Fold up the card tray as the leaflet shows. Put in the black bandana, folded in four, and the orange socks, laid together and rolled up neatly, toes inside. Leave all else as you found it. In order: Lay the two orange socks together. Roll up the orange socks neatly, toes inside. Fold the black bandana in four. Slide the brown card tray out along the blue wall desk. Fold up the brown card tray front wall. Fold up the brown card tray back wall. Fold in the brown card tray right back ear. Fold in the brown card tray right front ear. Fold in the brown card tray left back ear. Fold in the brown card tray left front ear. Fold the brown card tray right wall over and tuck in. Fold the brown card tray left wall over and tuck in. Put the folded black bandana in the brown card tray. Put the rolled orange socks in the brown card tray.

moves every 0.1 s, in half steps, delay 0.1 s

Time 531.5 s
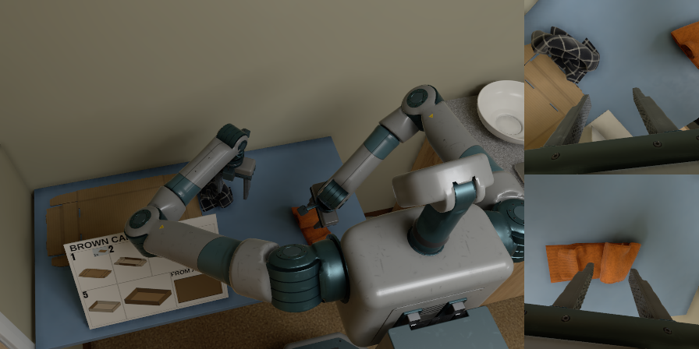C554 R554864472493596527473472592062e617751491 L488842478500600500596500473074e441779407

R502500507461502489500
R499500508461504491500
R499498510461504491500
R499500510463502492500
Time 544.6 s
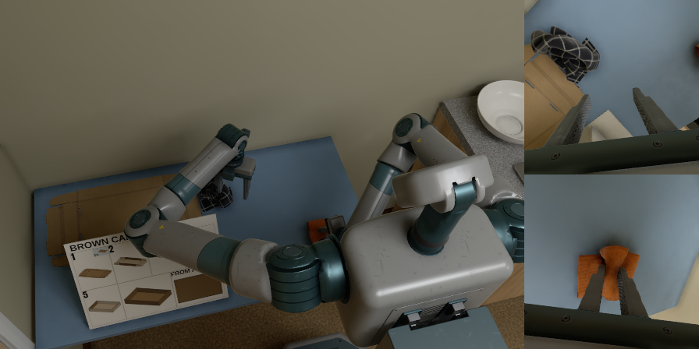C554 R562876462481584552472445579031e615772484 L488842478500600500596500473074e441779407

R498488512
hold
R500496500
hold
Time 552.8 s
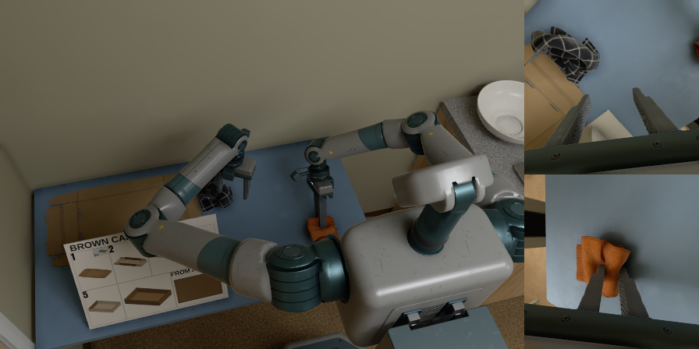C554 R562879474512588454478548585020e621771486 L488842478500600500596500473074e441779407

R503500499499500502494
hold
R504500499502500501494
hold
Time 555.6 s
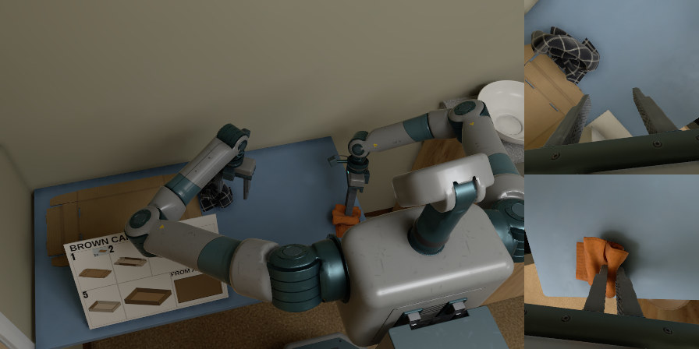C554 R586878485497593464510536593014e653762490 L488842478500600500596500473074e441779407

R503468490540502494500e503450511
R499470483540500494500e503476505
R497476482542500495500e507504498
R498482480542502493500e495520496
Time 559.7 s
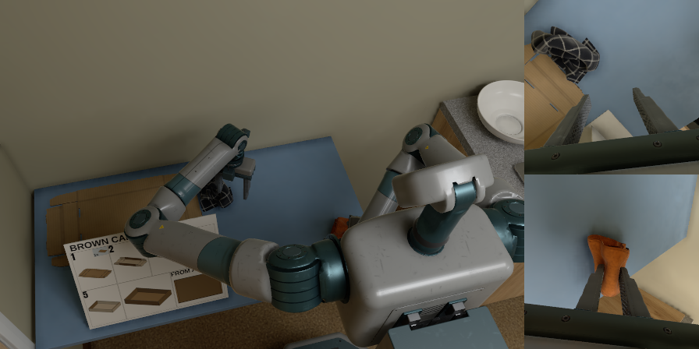C554 R584873466508577564510436576027e624780482 L488842478500600500596500473074e441779407

R503492505500500500520
R504486512
R504486512
hold
R502498501
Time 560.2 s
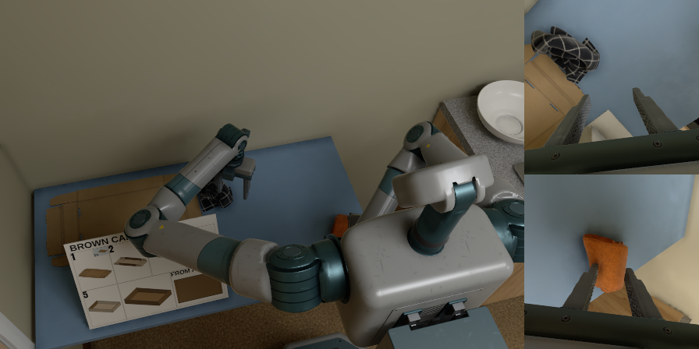C554 R585872468508577564509436576047e625779483 L488842478500600500596500473074e441779407

hold
hold
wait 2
R502492488497500501500
R501486479493500502500
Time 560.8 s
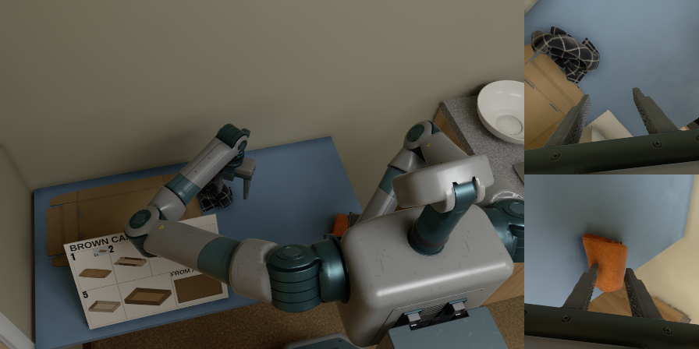C554 R585872468508577564509436576047e625778483 L488842478500600500596500473074e441779407

R499478477487500502500
R500474481480500502500
R500470487478500503500
R501470490478500503500
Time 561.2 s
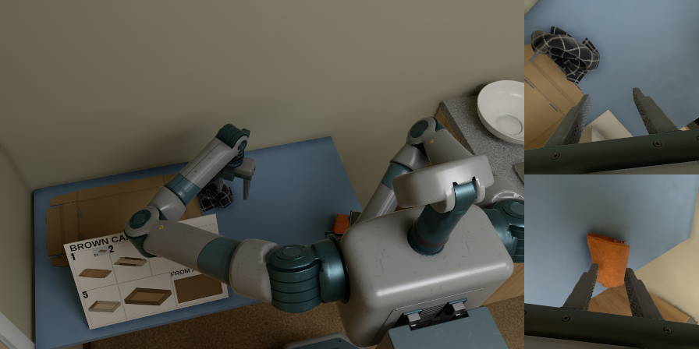C554 R584868465507582557510443581047e627776484 L488842478500600500596500473074e441779407

R500478494
hold
R501496498497500501500
hold
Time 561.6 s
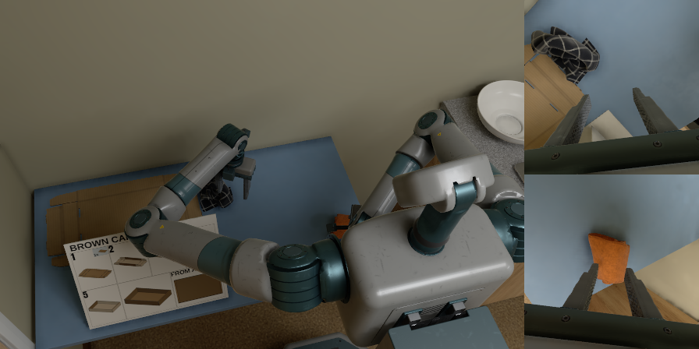C554 R584865464506586550511450586047e631771487 L488842478500600500596500473074e441779407

hold
R503494499496500501500
R501490498489500501500
R497482501479502501500
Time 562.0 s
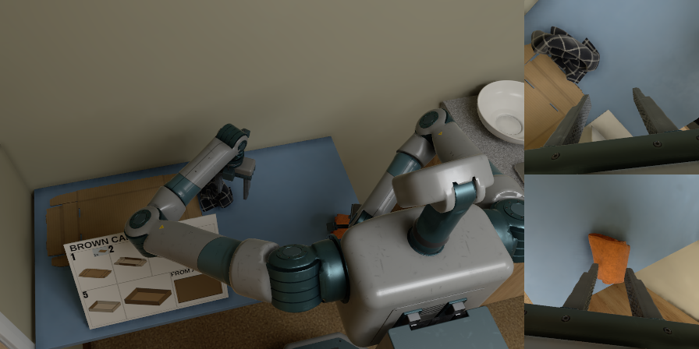C554 R584864464506587548511451587047e631770487 L488842478500600500596500473074e441779407

R493478502472500503500
R492476506467500506500e552438521
R493478508464500507500
R494480513464500507500
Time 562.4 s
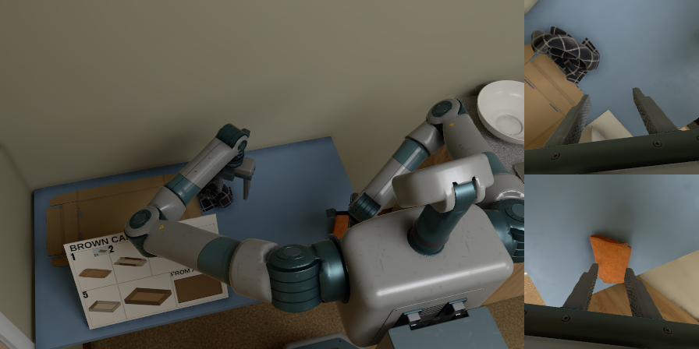C554 R583861465505594533512466593047e638763490 L488842478500600500596500473074e441779407

R493484515465500505500
R494488519465500505500
R493488523467500506500
R495492522471502505500
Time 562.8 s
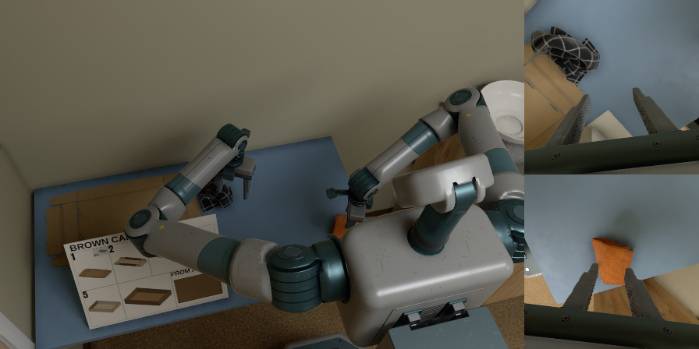C554 R582859468502599513512487598047e647754492 L488842478500600500596500473074e441779407

R496492518477500505500
R499496510
hold
hold
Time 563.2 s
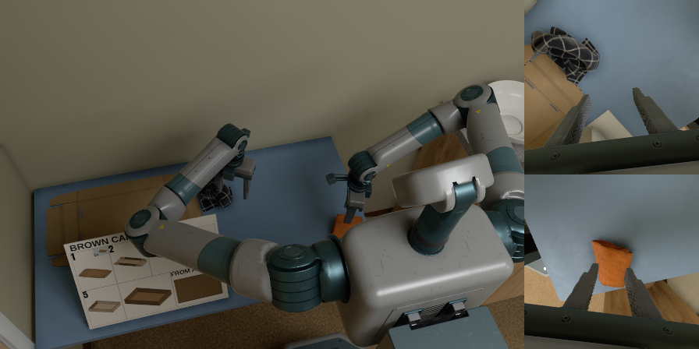C554 R581858471500600500512500599047e652751492 L488842478500600500596500473074e441779407

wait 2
L503500499500502500500
L502506501500508500500
L503512503498518499500e501488511
L500520506499528497500e499478516
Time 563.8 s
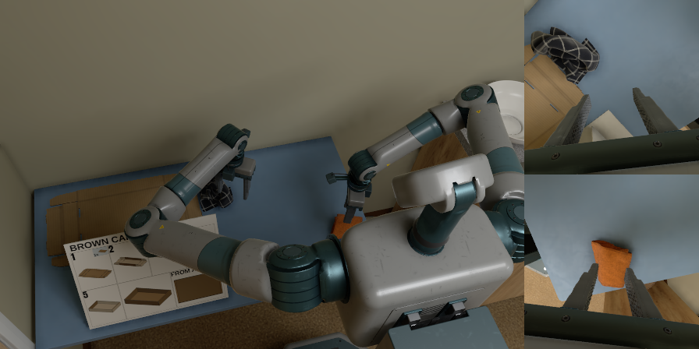C554 R580858471500600500512500599047e653751492 L488842478500600500596499471074e441779407

L497528510497538497500e496470520
L492536510499546496500e496468520
L484540511499552496500e494462519
L475542511501556496500e492458518
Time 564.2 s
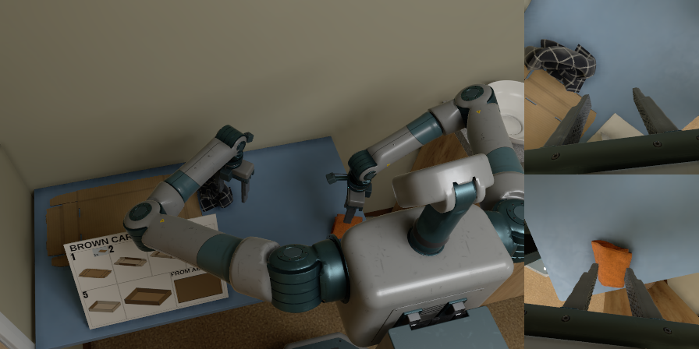C554 R581858471500600500512500599047e653751492 L487847480502600498588497452074e440775410

L465542510501558498500e492456518
L456542511503556499500e492456518
L446538512502554501500e493458515
L441534512504550501500e494460513
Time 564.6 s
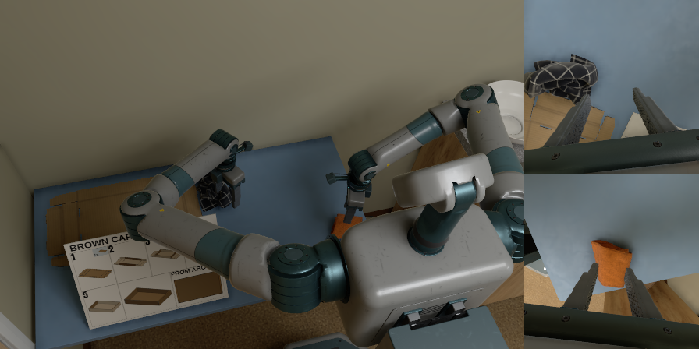C554 R581858471500600500512500599047e653751492 L481856482503600497564496423074e438765413

L439528512504544501500e496462513
L442522510506538502500e494464511
L449514508505530504500e497472510
L458508505505524504500e498478508
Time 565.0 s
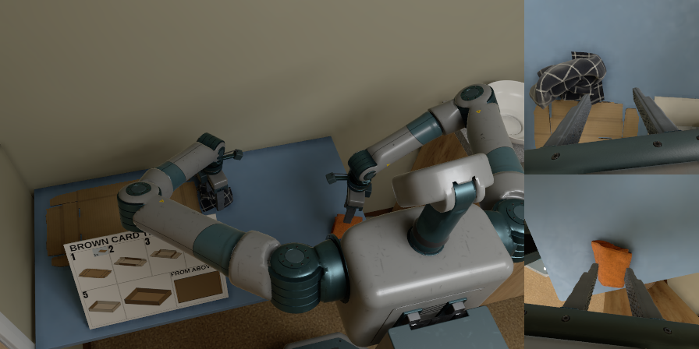C554 R580858471500600500512500599047e653751492 L470862484501600499542498409074e436759414

L474504502e500486506
hold
L498498499500502500500
hold
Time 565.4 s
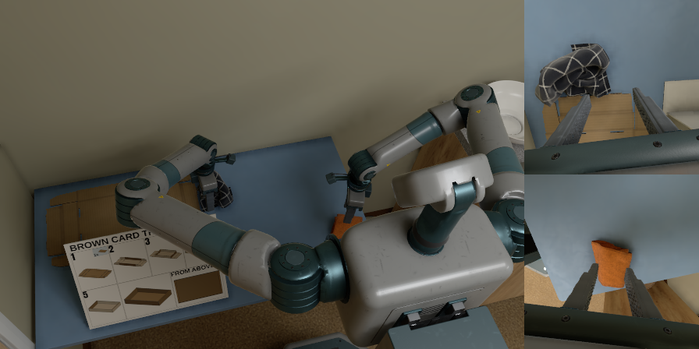C554 R580858471500600500512500599047e653751492 L465863485500600500534500406074e436757414

hold
hold
L500510500500500500460
L499524502500500500460
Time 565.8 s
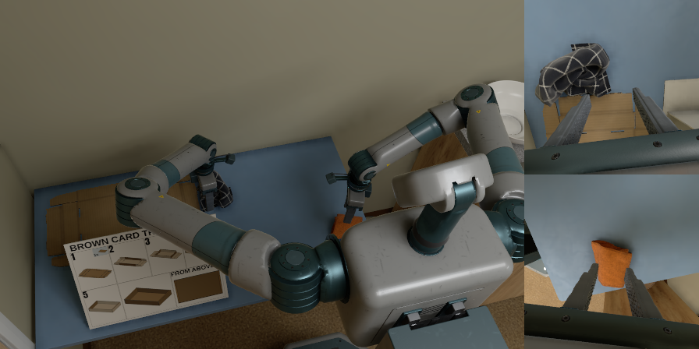C554 R580858471500600500512500599047e653751492 L465863485500600500534500406074e436757414

L499534502500500500460
L499536504502500501489
L499536504
L499534504
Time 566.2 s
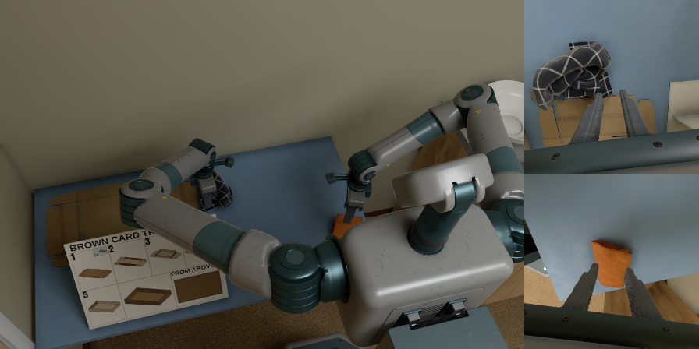C554 R580858471500600500512500599047e653751492 L465869486500600500533500406030e438760415

L499522502
hold
hold
hold
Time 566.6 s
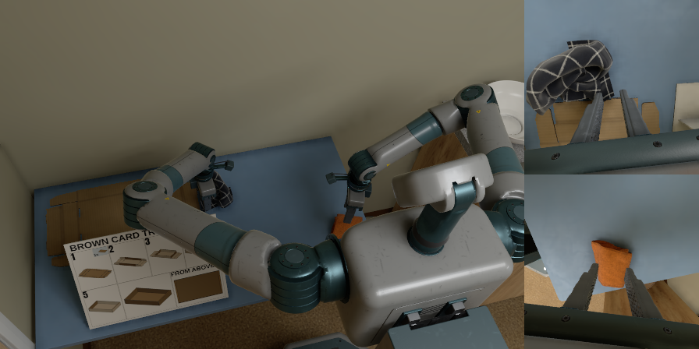C554 R580858471500600500512500599047e653751492 L464873487500600500533500406030e439763416

L503510497500496500496
L501524496500494500500
L501534496500492500500
L501536498499492502500
L502534501
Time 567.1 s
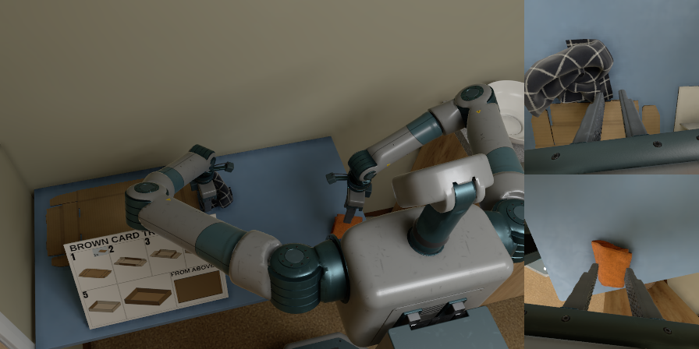C554 R580858471500600500512500599047e653751492 L464877486500600500537500407026e441766417

L501532504
L501522503
L502510501
hold
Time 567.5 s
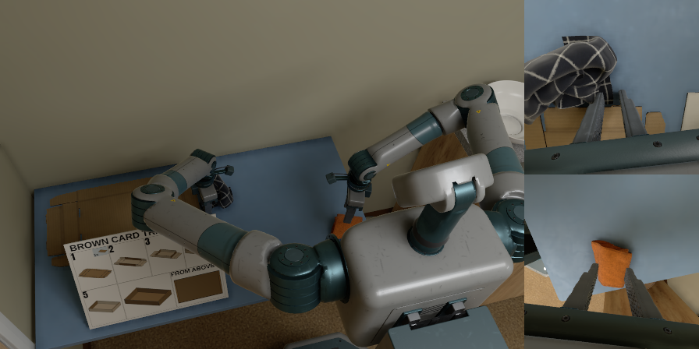C554 R581858471500600500512500599047e653751492 L464882487500600500538500408026e443769418

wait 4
L501500498
L501502498
hold
hold
hold
L503502499
hold
hold
L501502496
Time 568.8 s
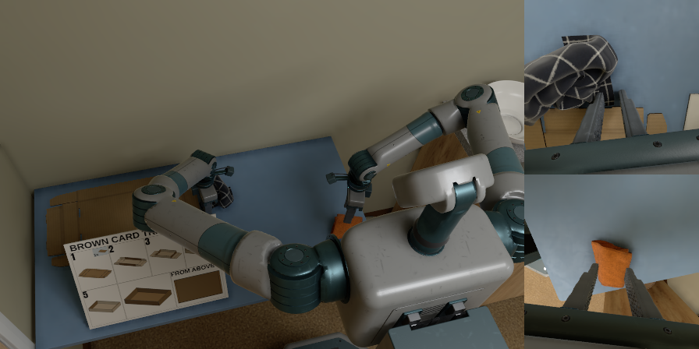C554 R581858471500600500512500599047e653751492 L464883487500600500538500408026e443769418

hold
hold
L501502496500500500488
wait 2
L503502497498500499500
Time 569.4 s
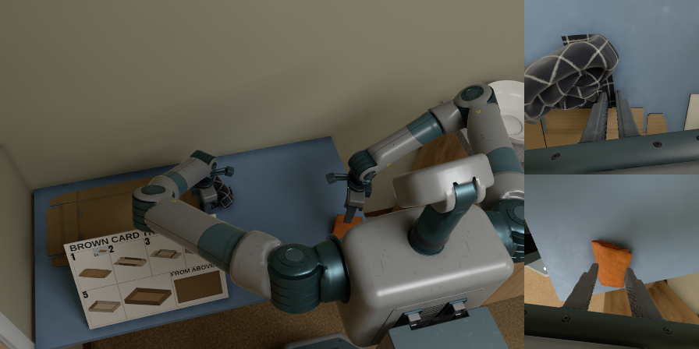C554 R581858471500600500512500599047e653751492 L464883487500600501538501408014e443769418

hold
hold
hold
hold
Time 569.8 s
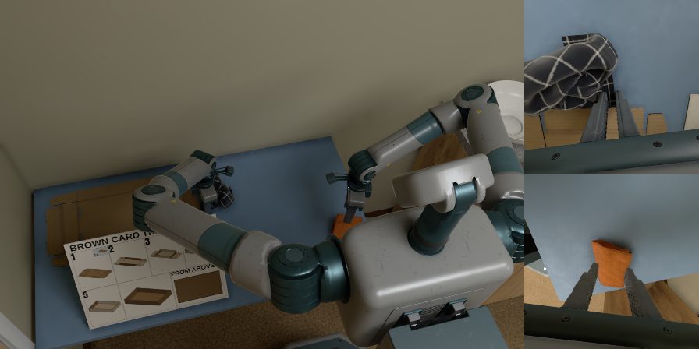C554 R581858471500600500512500599047e653751492 L464883487500600500538500408014e443769418

hold
hold
hold
hold
hold
hold
hold
hold
hold
hold
hold
hold
hold
hold
hold
hold
hold
hold
hold
hold
hold
hold
hold
hold
hold
hold
hold
hold
hold
hold
hold
hold
hold
hold
hold
hold
hold
hold
hold
hold
hold
hold
hold
hold
hold
hold
L501502496500500500493
L501502496500500500493
L501502496500500500493
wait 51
L503496499
L503492497
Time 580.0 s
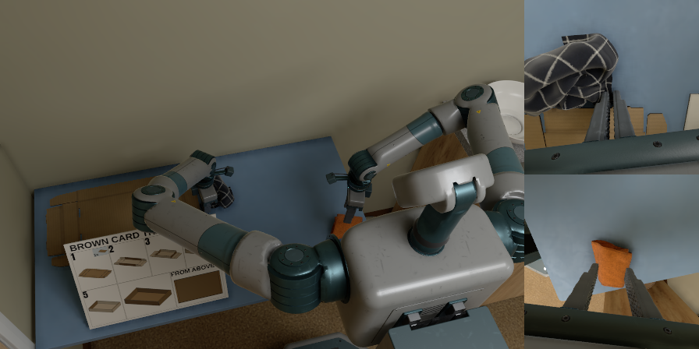C554 R581858471500600500512500599047e653751492 L464883487500600501538501408007e443769418

L503482497498500499500
L504476495
L506470494497500501495
L511470491
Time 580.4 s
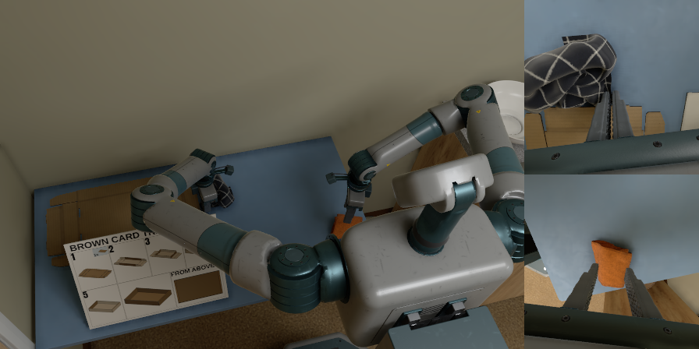C554 R580858471500600500512500599047e653751492 L464881487500600500538500408005e442768418

L517472487
L518476483
L521478482
L521482482
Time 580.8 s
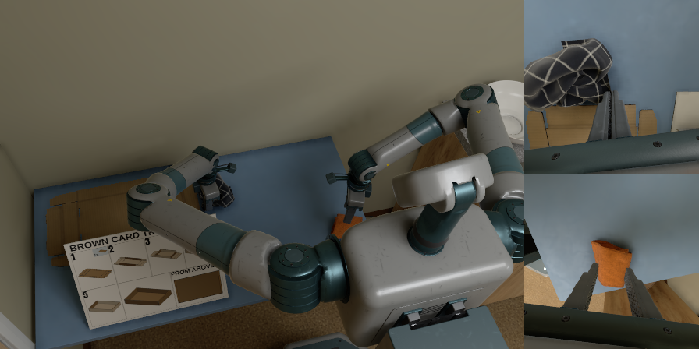C554 R581858471500600500512500599047e653751492 L467876485500600499538499408002e440766417

L518486483
L515490486
hold
L506496496
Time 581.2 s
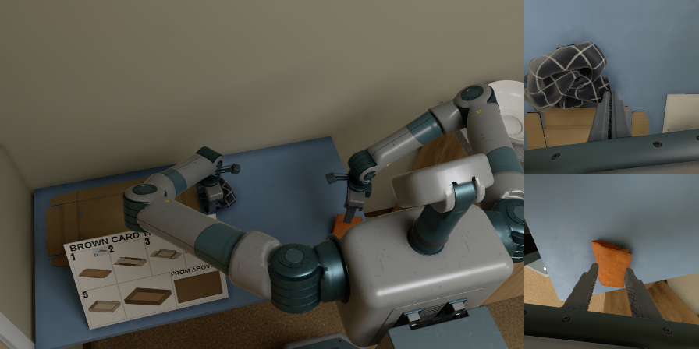C554 R580858471500600500512500599047e653751492 L470874482500600499538499408002e439764415

hold
hold
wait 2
L505492497
L508484496
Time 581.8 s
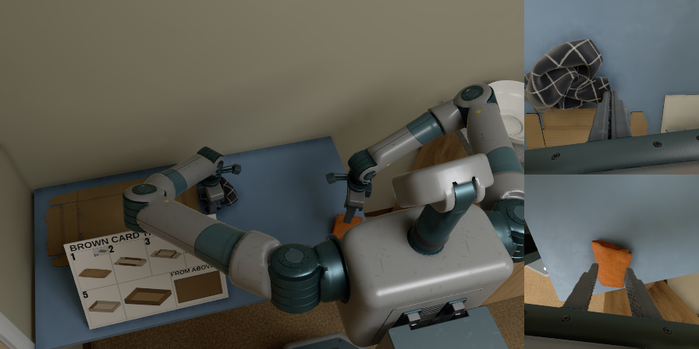C554 R580858471500600500512500599047e653751492 L470874482500600499538499408002e439764415

L511476497
L514470496500498500500
L516464495
L518458495
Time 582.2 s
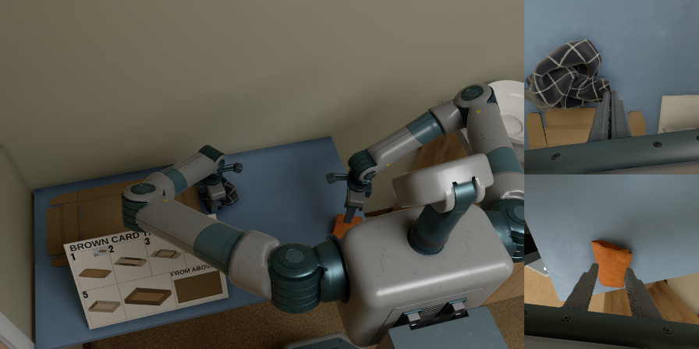C554 R580858471500600500512500599047e653751492 L471871482500600499539499408002e438763415

L520456496500498500500
L523458495e496476505
L523458495500498500500
L523458495500498500500
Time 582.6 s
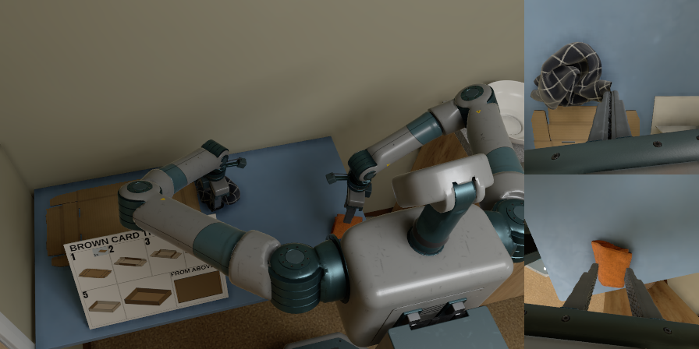C554 R580858471500600500512500599047e653751492 L475863481500600499540499408002e437758415

L522458497
L522458497500496500500
L522458497
L524458497500494500500
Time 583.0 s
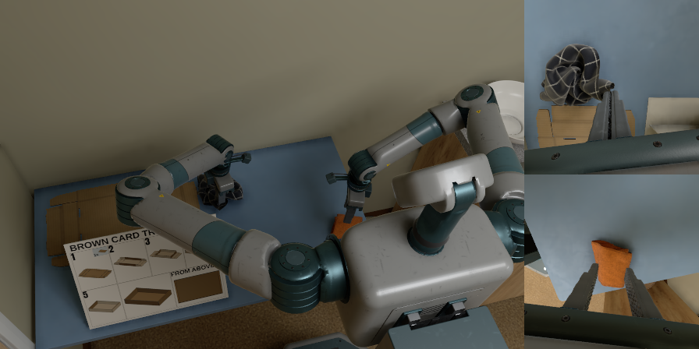C554 R580858471500600500512500599047e653751492 L478857481500600499541500409002e436756415

L525460495500494500500
L526460498500494500500
L526460498500494500500
L525460500498494499500
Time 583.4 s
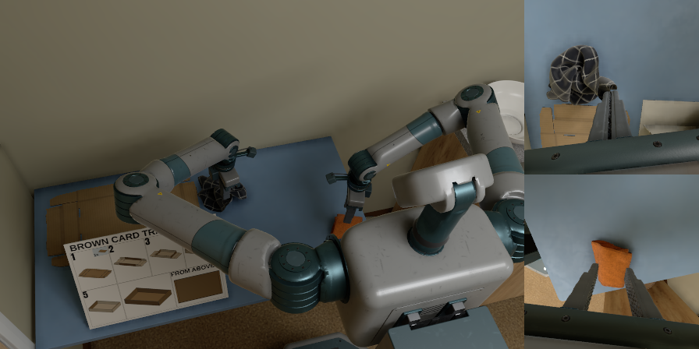C554 R580858471500600500512500599047e653751492 L482850481500600500544500410002e436753415

L525460500498492499500
L525460500500492500500
L527460501500492500500
L528460499500494500500
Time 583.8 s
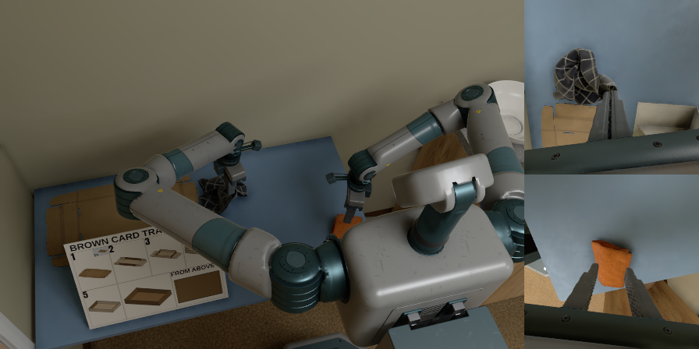C554 R581858471500600500512500599047e653751492 L486844481500600499548499412002e436751417

L528460499500494500500e509480518
L527460501500494500500
L527460500500494500500
L528462499500492500500
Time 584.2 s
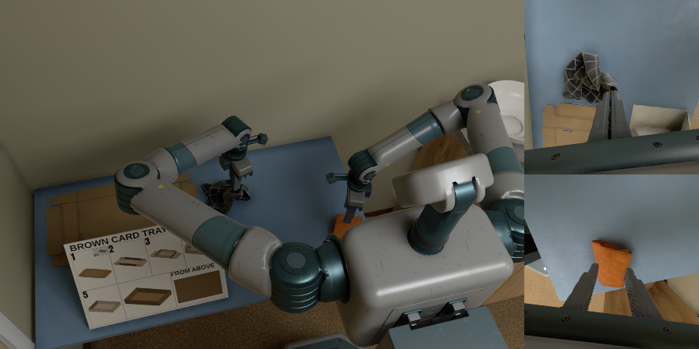C554 R581858471500600500512500599047e653751492 L490837481500600499551500414002e437747419

L528460499500492500500
L528460499500492500500
L525460500500494500500
L525462500500494500500
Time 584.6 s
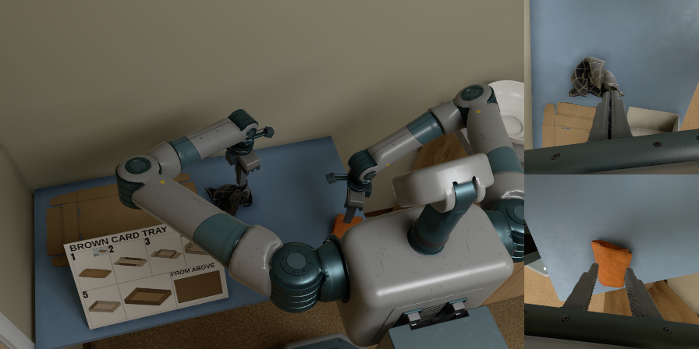C554 R581858471500600500512500599047e652751492 L495830482500600499555499416002e438745421

L527460501500492500500
L528460499500492500500
L526460498500492500500
L524460497500492500500
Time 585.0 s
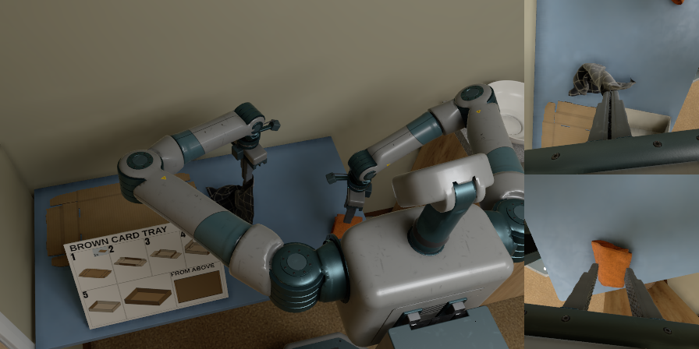C554 R581858471500600500512500599047e652751492 L499824482500600500558500419002e439742423

L524460497500492500500
L526460498500492500500
L526460498500492500500e515476520
L525460500500492500500
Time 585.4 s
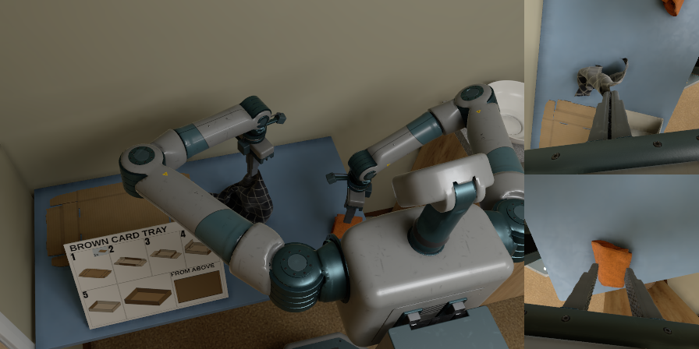C554 R581858471500600500512500599047e652751492 L503817482500600500562500422002e441739425

L526460498498492499500
L526460498498492499500
L526460498500492500500
L526460498500492500500
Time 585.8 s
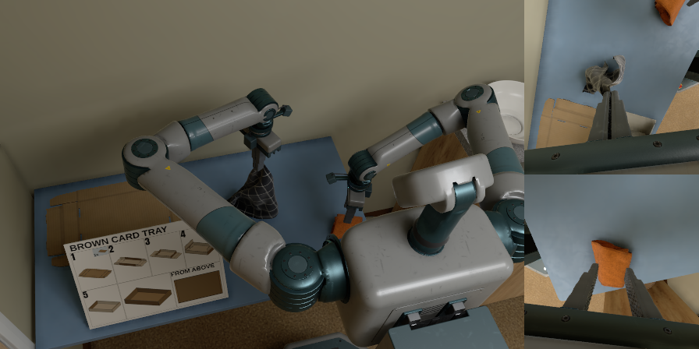C554 R581858471500600500512500599047e653751492 L508810482500600499566499425002e443734428

L524462497500494500500
L521464499500494500500
L518472497
L513478498500496500500
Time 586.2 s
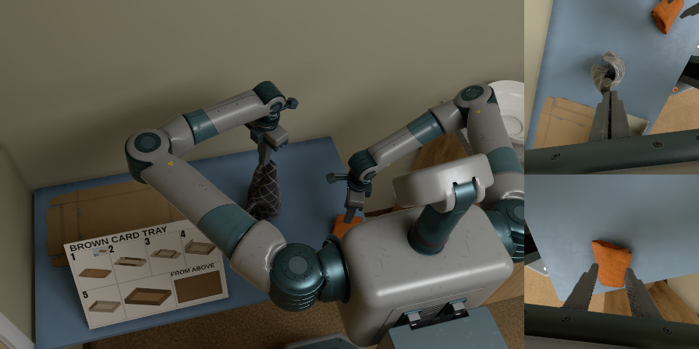C554 R581858471500600500512500599047e653751492 L511804482500600499569499427002e444732430

L509486497
hold
hold
hold
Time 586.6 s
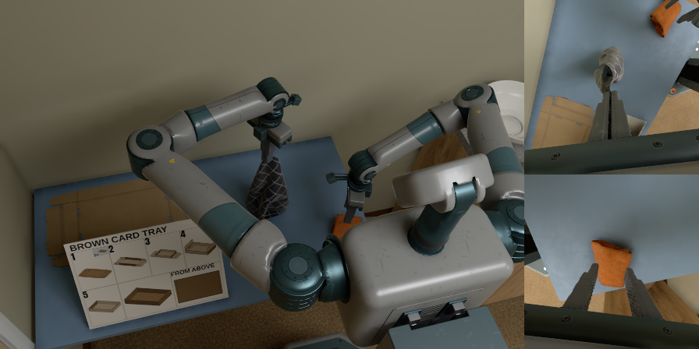C554 R581858471500600500512500599047e653751492 L513802482500600499570499429002e445731431

hold
hold
hold
hold
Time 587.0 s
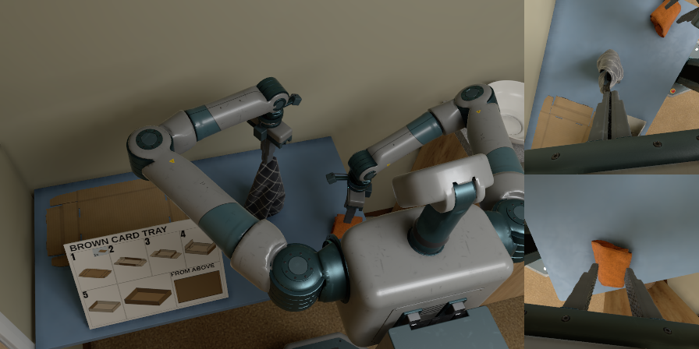C554 R581858471500600500512500599047e653751492 L513802482500600499570499429002e445731431

hold
hold
hold
hold
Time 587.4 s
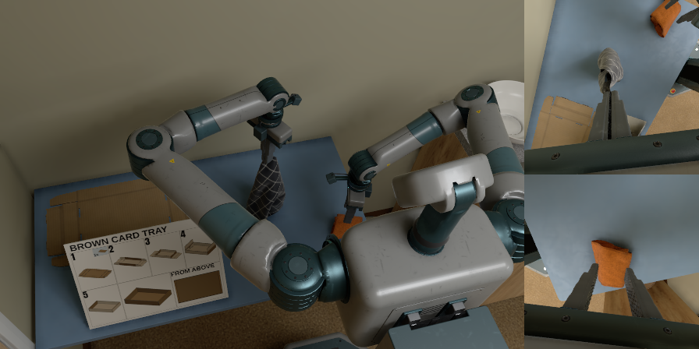C554 R581858471500600500512500599047e653751492 L513802482500600499570499429002e445731431

hold
hold
hold
hold
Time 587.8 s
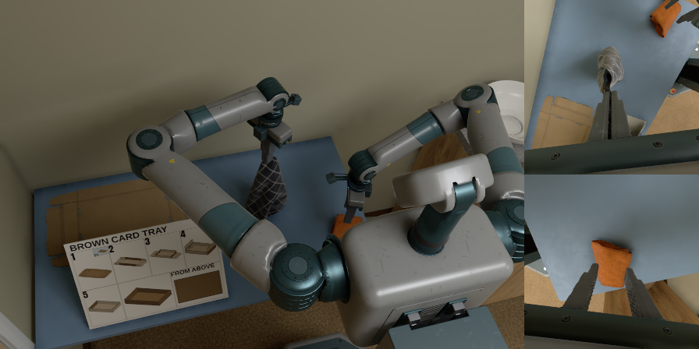C554 R581858471500600500512500599047e653751492 L513802482500600499570499429002e445731431

hold
hold
hold
hold
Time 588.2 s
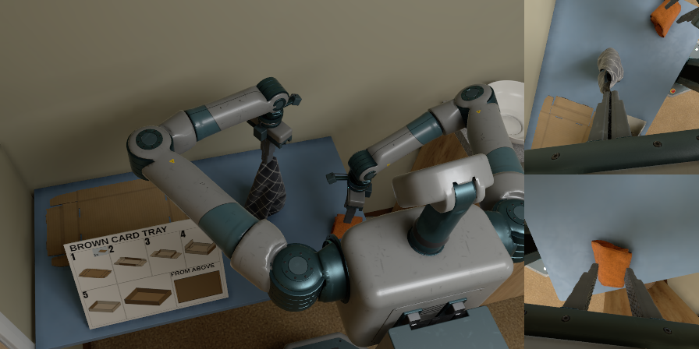C554 R581858471500600500512500599047e653751492 L513802482500600499570499429002e445731431

hold
hold
hold
hold
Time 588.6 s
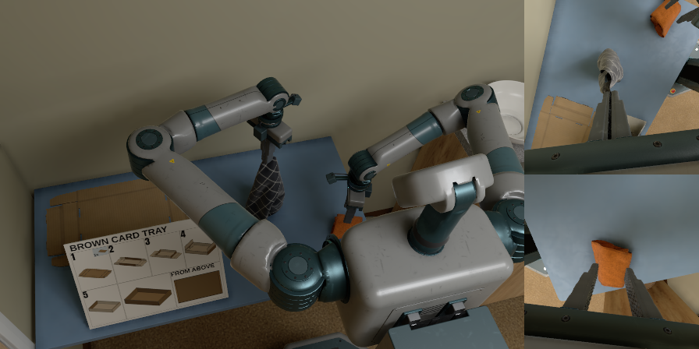C554 R581858471500600500512500599047e653751492 L513802482500600499570499429002e445731431

hold
hold
hold
hold
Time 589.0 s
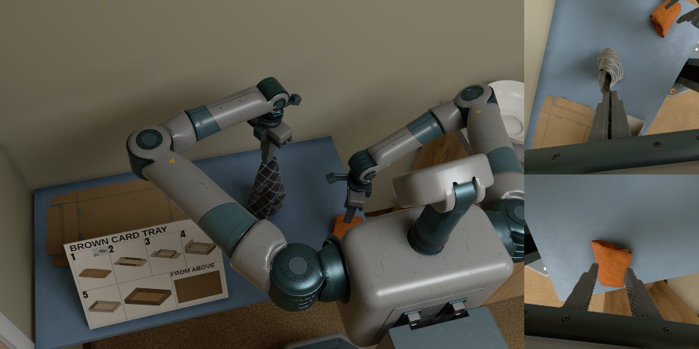C554 R581858471500600500512500599047e653751492 L513802482500600499570499429002e445731431

hold
hold
hold
hold
